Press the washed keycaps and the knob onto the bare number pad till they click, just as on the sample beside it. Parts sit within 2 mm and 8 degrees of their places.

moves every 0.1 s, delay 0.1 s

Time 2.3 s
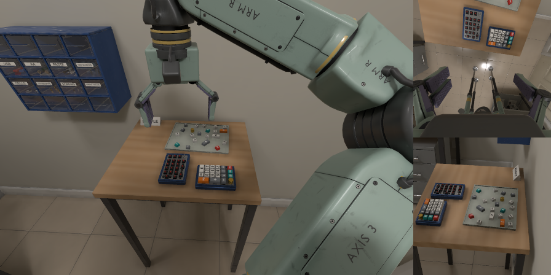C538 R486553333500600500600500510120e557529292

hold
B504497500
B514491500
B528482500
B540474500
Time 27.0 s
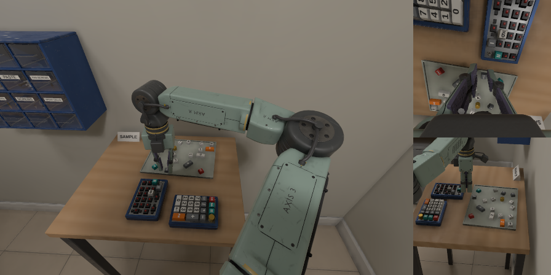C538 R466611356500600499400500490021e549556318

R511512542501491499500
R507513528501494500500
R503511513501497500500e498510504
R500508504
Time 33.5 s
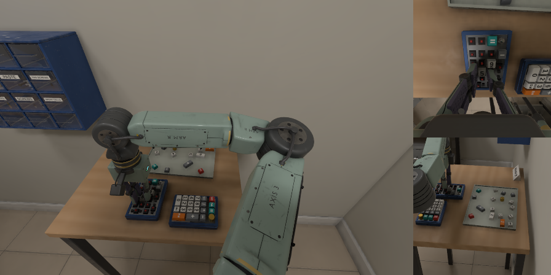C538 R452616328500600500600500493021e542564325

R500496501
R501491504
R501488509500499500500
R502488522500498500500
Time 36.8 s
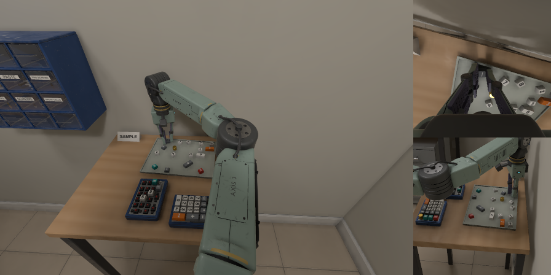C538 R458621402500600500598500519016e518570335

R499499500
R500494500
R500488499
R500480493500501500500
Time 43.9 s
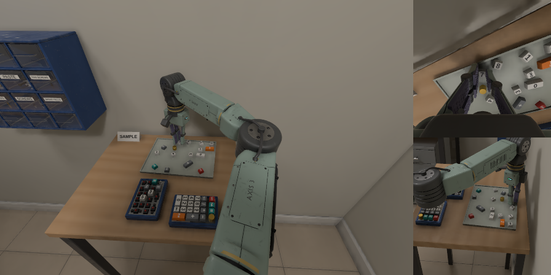C538 R471621400500600500588500453015e530569331

R500499500
R500494500
R499488499
R497481494500499500500
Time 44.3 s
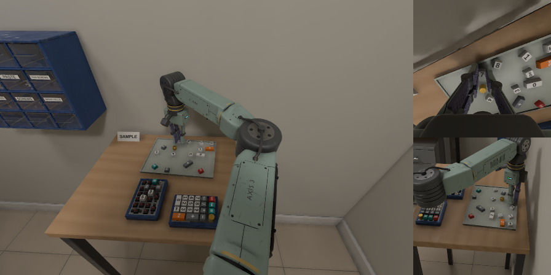C538 R471618399500600500588500453015e530568331

R495476486500497500500
R490478471500494500500
R485484457499492500500
R481491447499490500500
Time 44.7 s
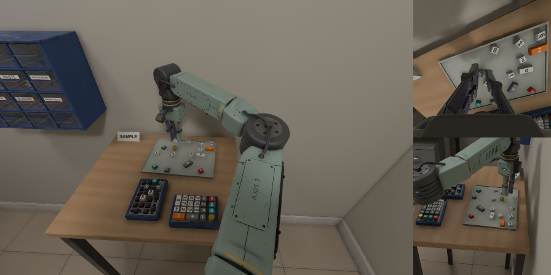C538 R468611391500600501591501458015e532564330

R479497441499489500500
R478500439499488500500
R477500440499488500500
R477500440499488500500
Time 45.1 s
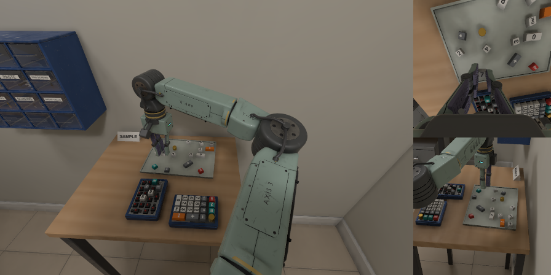C538 R458609364500600501597500475015e539562326

R478501440499489500500
R479502441499489500500
R480503446499490500500
R485504459498492500500
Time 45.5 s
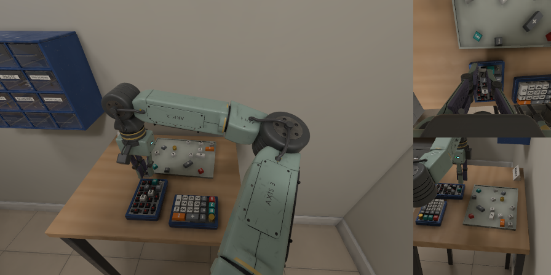C538 R451609343500600501599500489015e539561326

R489504472498495500500
R495504487499498501500
R498503496
R500502500
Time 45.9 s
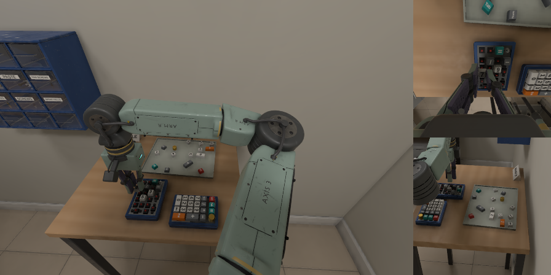C538 R447611333500600500600500495015e537561327

hold
R500501500
hold
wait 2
R500505500
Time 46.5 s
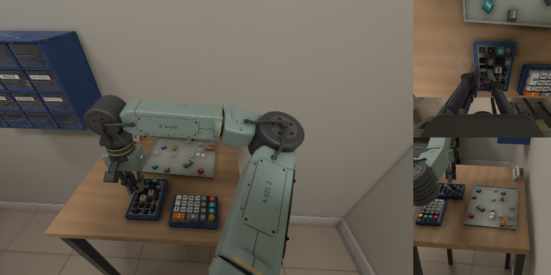C538 R447611333500600500600500495015e537561327

R500509501500499499500
R500510501
R500508500
R500509500
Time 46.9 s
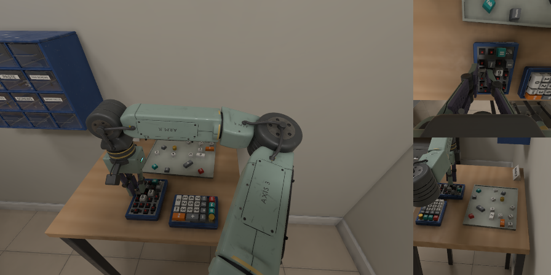C538 R447615334501600500600499496015e537563327

R500509500
R500510500e500510502
R500512500e501511502
R500506500e500505501
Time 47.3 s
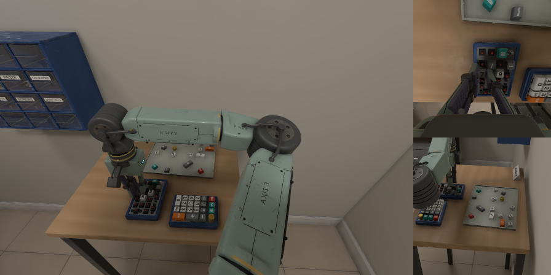C538 R447616334500600501600500496015e537564328

R500501500e500499500
R500499500
R500499500500500500500
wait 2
R500499500500500500510
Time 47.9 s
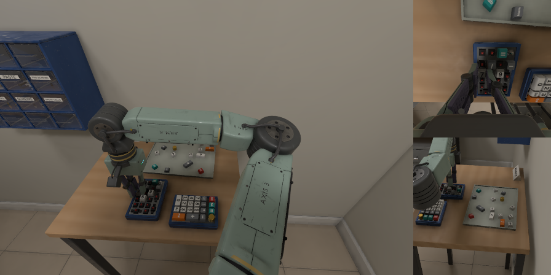C538 R447616334500600500600500496015e537565328

R500499500500500500505
hold
hold
R500499500
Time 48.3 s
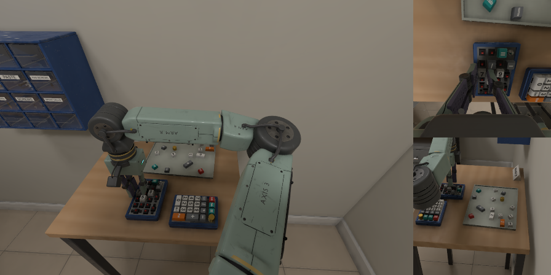C538 R447616334500600500600500496020e537565328

R500496500
R500492503500501500500
R501488509500502500500
R503488522500505500500
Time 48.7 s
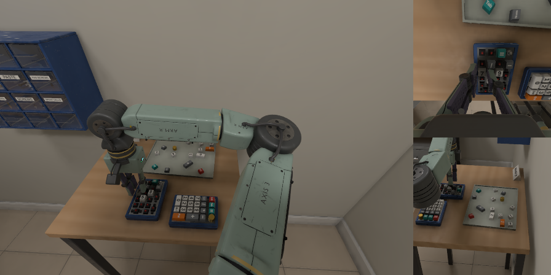C538 R447613335500600500600500494020e537563328

R505489538500508500500
R507493552500511500500
R508497559500513500500
R509500562500514500500
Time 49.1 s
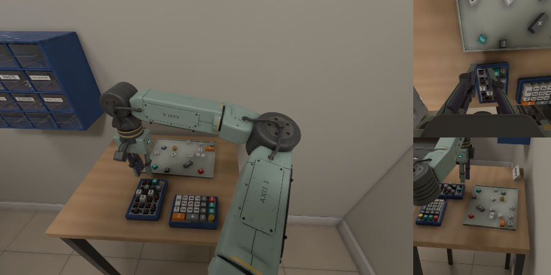C538 R450610354500600499598500480020e535562328

R509501564501514500500
R509503564501514500500
R508507561501514500500
R507511553501512500500
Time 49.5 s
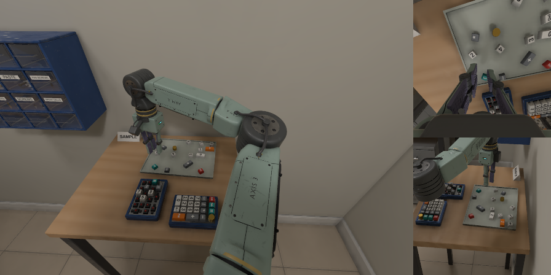C538 R453611380500600499592499461021e528563331

R505512540502509500500
R503512526502506500500
R502511513
R500509504
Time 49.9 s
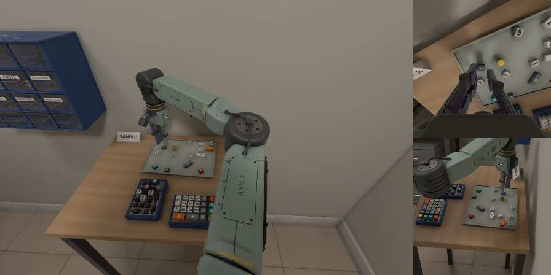C538 R455615392500600499588500453020e523566333

R500506500
R499503500
R500502500
hold
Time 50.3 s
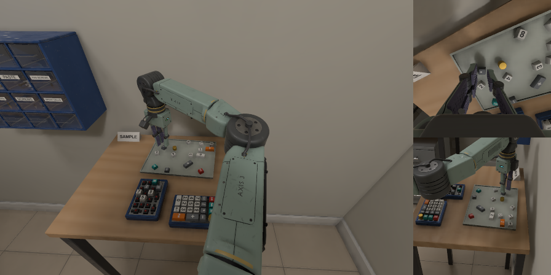C538 R455617392500600500588500453020e523566333

hold
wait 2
R499505499
R499509498
R500509499
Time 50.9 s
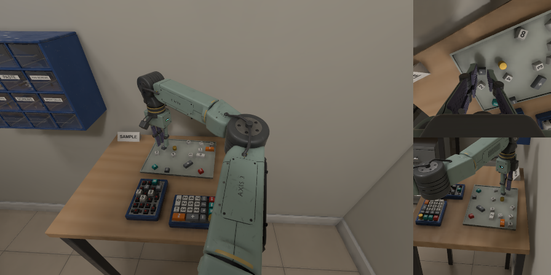C538 R455619392500600500588500453021e523568333

R500505500500501500492
hold
hold
hold
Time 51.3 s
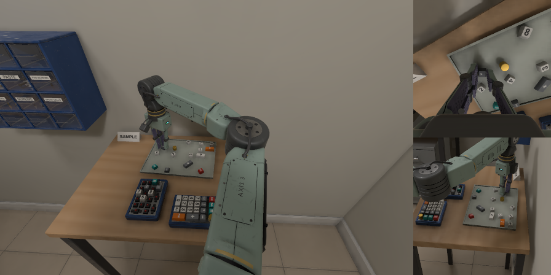C538 R455620392500600500588500452016e523568333

hold
hold
R500499500500500500496
R500494500
R500488499
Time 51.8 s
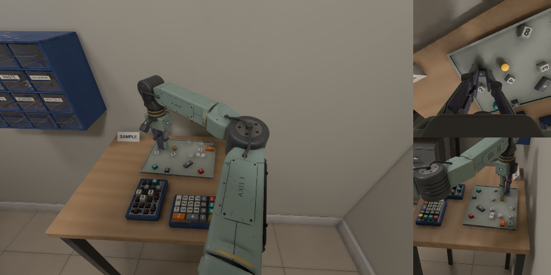C538 R455620392500600500588500452015e523568333

R500481493500504500500
R500477484500509500500
R501479469500518500500
R502484454499527500500
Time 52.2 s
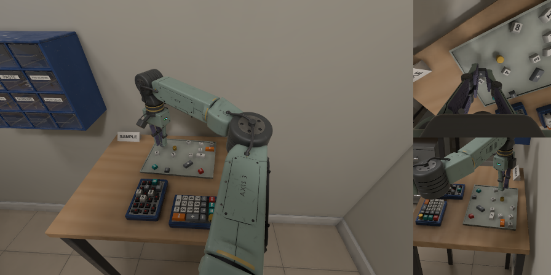C538 R455613389500600501585500447015e525564332

R503491441499535500500
R503496436499538500500
R502500433499540500500
R502500434498540500500
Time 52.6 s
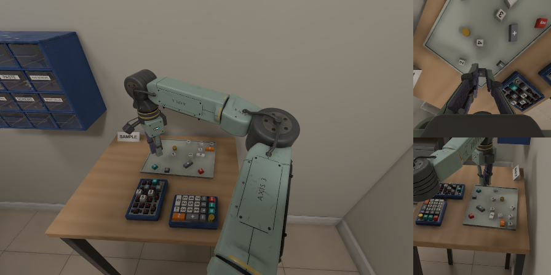C538 R456609367500600501553501415015e536559327

R502502440498536500500
R502503450499530500500
R501504465499521501500
R501504481499512501500
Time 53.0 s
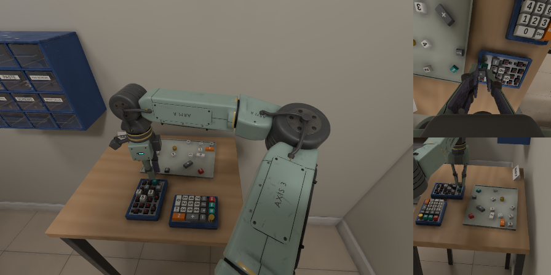C538 R457610341501600501502501400015e545552319

R500504493
R500504498
hold
hold
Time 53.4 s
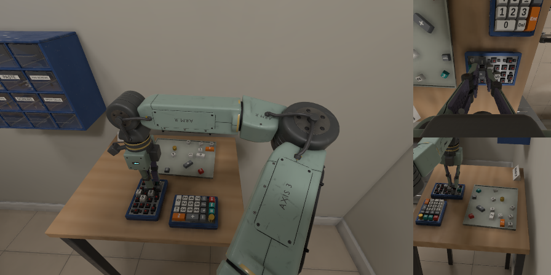C538 R457611338500600500495500400015e545552319

R500501500
hold
hold
hold
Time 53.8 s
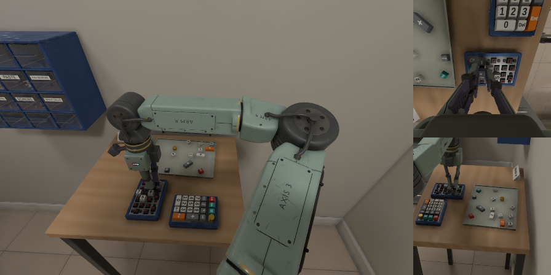C538 R457611338500600500495500400015e545552319

R500504501
R500508501
R500510500
R500507500
R500504500
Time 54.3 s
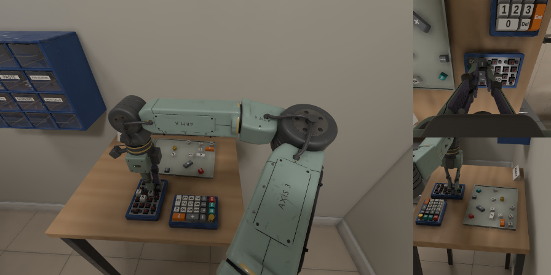C538 R457614338500600500495500400015e546553319

R500501500500501499510
R500500500500501499505
R500500500500500500500
hold
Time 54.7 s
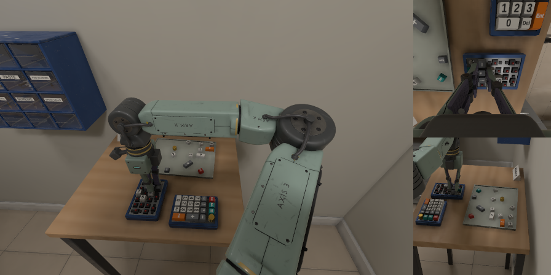C538 R457615338501600500495500400019e545553320

hold
R500499500
R500497500
hold
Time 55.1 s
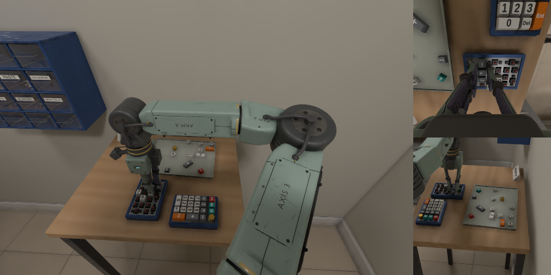C538 R457615338500600500495500400020e545553320

hold
hold
R500500500500500500480
hold
hold
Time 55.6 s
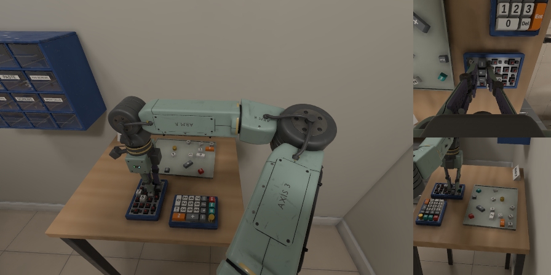C538 R457614338500600500495500400019e545553319

hold
hold
hold
hold
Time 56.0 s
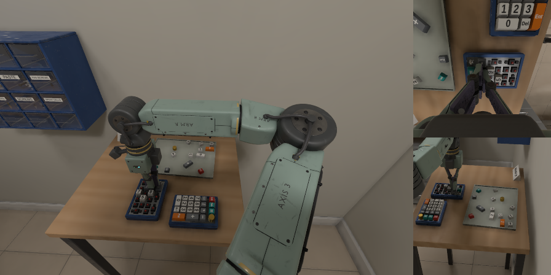C538 R457614338500600500495500400000e545553319

R500505500
R500511500
R500513500
R500511500
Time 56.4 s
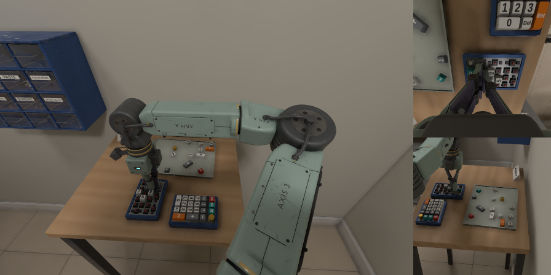C538 R457616338500600500495500400000e545554320

R500505500
R500498500
R500497500
R500497500
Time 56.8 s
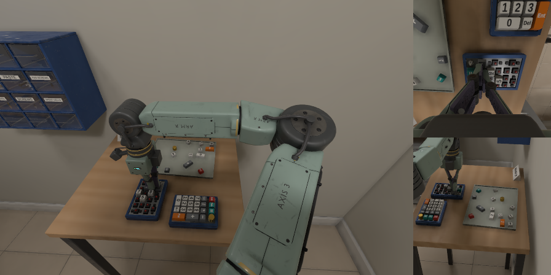C538 R457615338500600500495500400000e545553319

hold
hold
R500497501
R500495501
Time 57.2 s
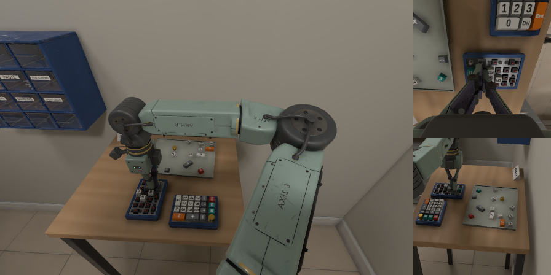C538 R457615338500600500495500400000e545553319

R503492505500499500500
R508491512500497500521
R516491526500494500500
R523493537500492500500
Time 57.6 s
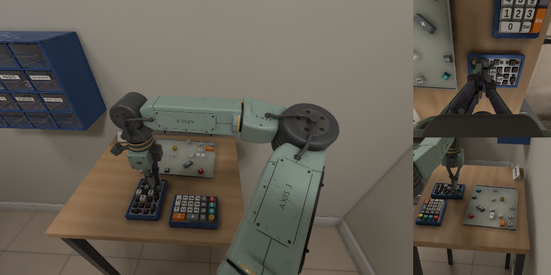C538 R458612340500600500497500400000e546552319

R530496547500490500500
R532499551500489500500
R533500554500489500500
R534501554500488499500
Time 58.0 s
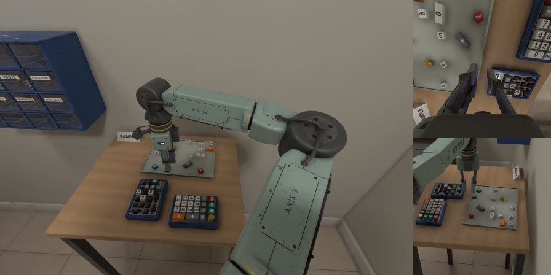C538 R469610358500600500510500401021e550556318

R534501553501488499500
R533501553501488500500
R532504553501489500500
R530509549501490499500
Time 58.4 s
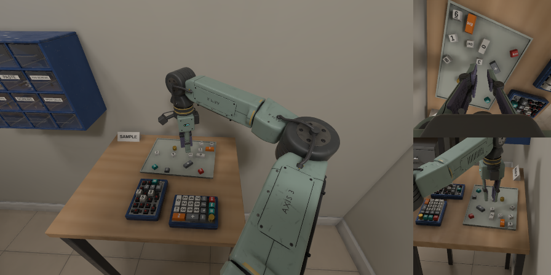C538 R485610383499600499529499404021e548561320

R524512539501491499500
R517512528501494500500
R509511515501497500500
R503509506
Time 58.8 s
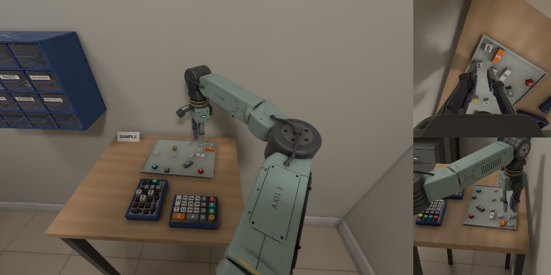C538 R494614397500600499539499408021e545565323

R500507502
R499505500
hold
hold
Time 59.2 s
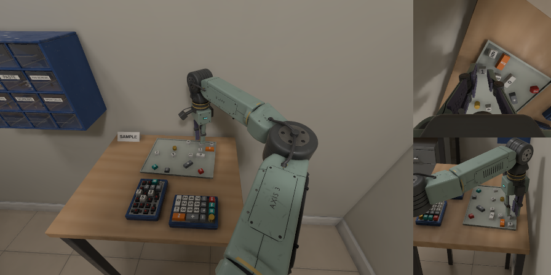C538 R494617398500600499539499408021e545566324

hold
R499505499
R498510499501499500500
R499510499
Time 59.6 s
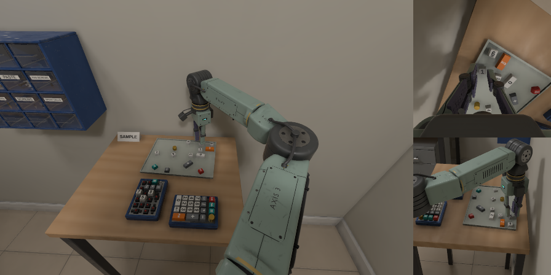C538 R494618398500600500539500408021e545566324

R500505500500500500491
R500502500
hold
hold
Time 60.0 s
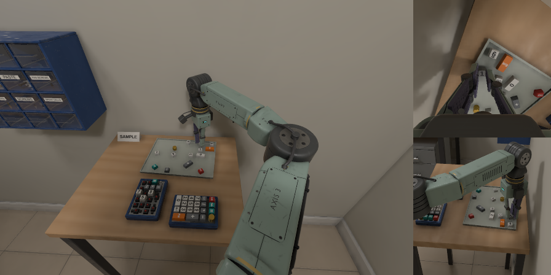C538 R494620398500600500540500408015e545567323

R500499500
R500495500500500500496
R499488499
R496481494500498500500
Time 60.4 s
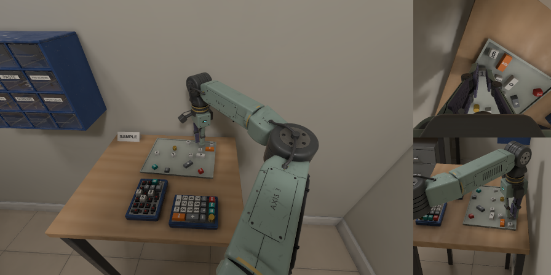C538 R494619397500600500540500408015e545567323

R492477487500494500500
R483478473500488500500
R474484460500483500500
R467491450499478500500
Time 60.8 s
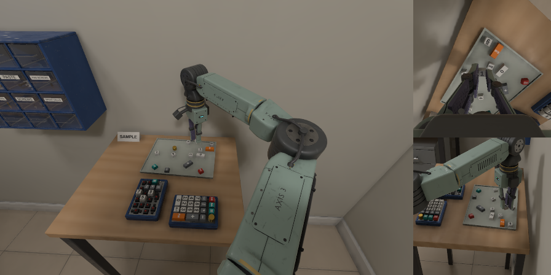C538 R487610387500600501553501415015e548561321

R465497446499476500500
R464500443499475500500
R464501443499476500500
R463500442499475500500
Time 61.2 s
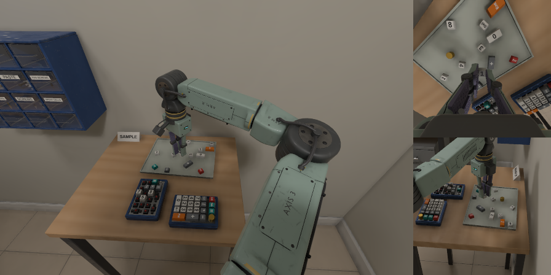C538 R473609364500600501579501438015e550560319

R464501444499475500500
R463500444498475500500
R463501444498475500500
R464502446499476500500
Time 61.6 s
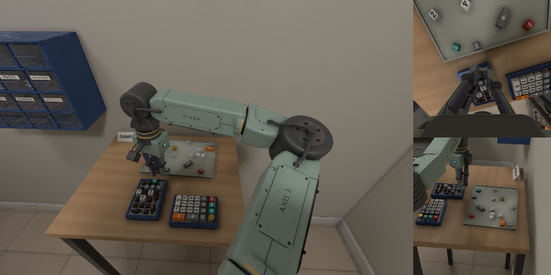C538 R458609341501600501595499469015e545560322

R467503449499478501500
R475504462499484501500
R484504475499489500500
R492504487
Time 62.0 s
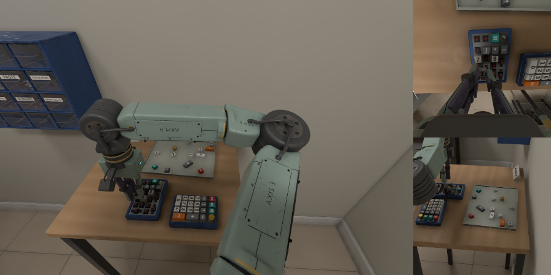C538 R447611325501600500600499494015e537560326

R497503496
R499502500
hold
R500501500
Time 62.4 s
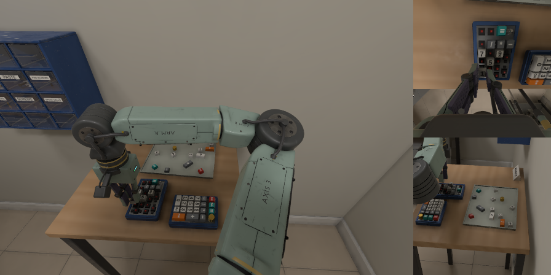C538 R447612324501600500600499495015e536560327

hold
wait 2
R500504500500499501500
R500508500
R500510499
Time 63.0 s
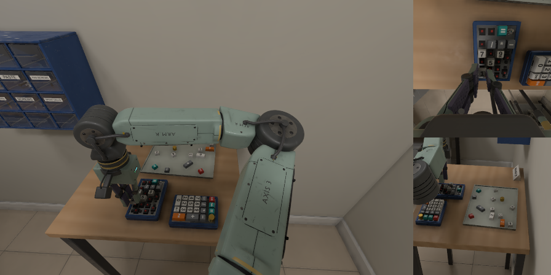C538 R447613324500600500600500496015e537561327

R500508500
R500508500
R500510500
R500511500
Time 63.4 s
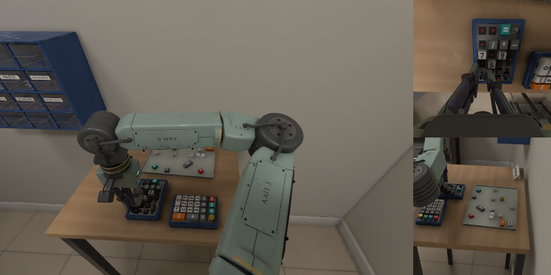C538 R446616324499600501600501496015e537563327

R500513500
R500507500
R500502500
R500501500
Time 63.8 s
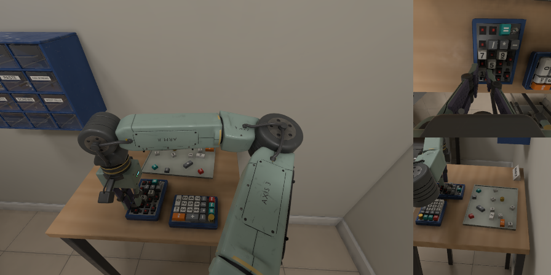C538 R446616324499600500600501496015e537563327

R500500500
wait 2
R500500500500500500510
R500500500500500500506
hold
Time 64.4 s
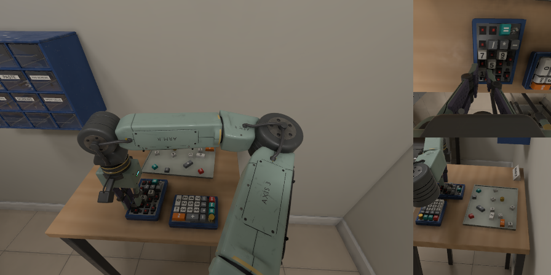C538 R447616324500600500600500496015e537562327

hold
R500499500
R500496500
R503492502500502500500
